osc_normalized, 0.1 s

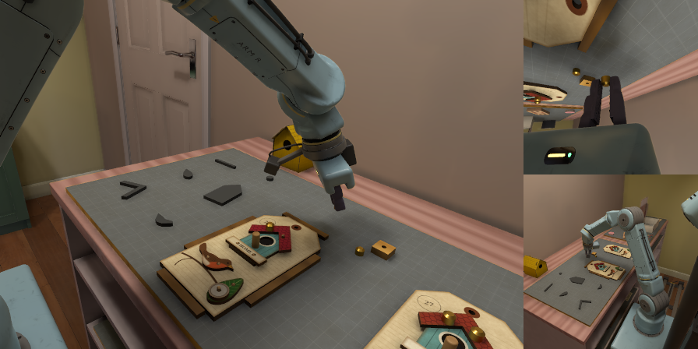R 585 -198 75, 27 -23 -93, 66 75 0, 13. Base. Camera 132 -457 332, 65 64 -40, 72 -69 7

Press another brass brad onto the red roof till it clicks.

[-0.129, 0.031, -0.001, 0.000, 0.000, 0.000, 1.00, 0.000, 0.000, 0.000]
